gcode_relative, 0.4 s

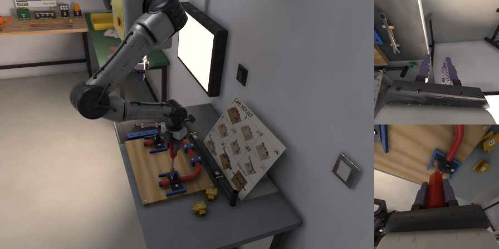R 51 -302 200, 0 1 -100, 58 -82 -1, 29. L 62 321 207, 0 -1 -100, 26 96 -1, 28. Base. Camera -266 -1189 993, 31 75 -58, 94 -35 6

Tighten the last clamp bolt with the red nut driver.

T1 G91 G1 X0.4 Y22.9 Z16.1 A0.0 B0.0 C17.8 S0.0
